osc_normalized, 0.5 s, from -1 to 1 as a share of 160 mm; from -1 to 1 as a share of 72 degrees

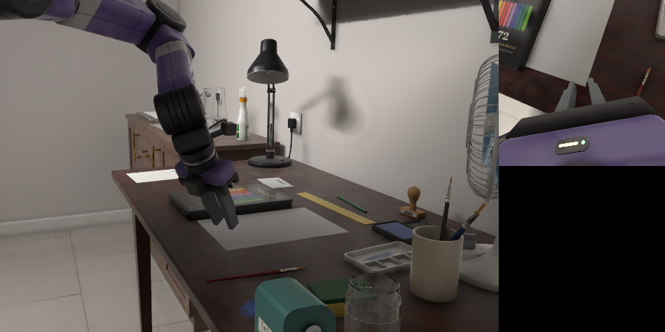R 563 265 68, 9 47 -88, 97 -24 -3, 28. Camera 963 -590 375, -37 91 -21, 93 38 0

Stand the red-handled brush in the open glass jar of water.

[0.405, -0.576, -0.066, 0.048, -0.055, -0.428, 0.48]
